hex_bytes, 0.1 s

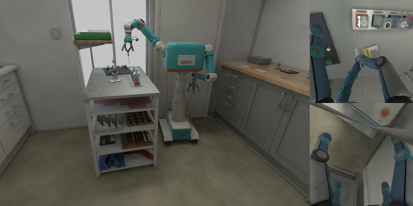R 521 776 2093, 0 100 -1, 8 1 100, 126, tips 0 -73 123, 72 0 123, 0 72 123, -72 0 123. L -258 233 1720, -5 99 -13, 88 -2 -48, 2, tips 0 7 122, 84 0 117, 0 -8 122, -84 0 117. Base. Camera 1356, 1 42 91, 100 -2 0

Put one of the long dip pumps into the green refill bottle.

80080080080080080000080080080080080080080080080080080080078691F81C7F07CE79FFFF8008008007E180080D80080080081880080C800800800
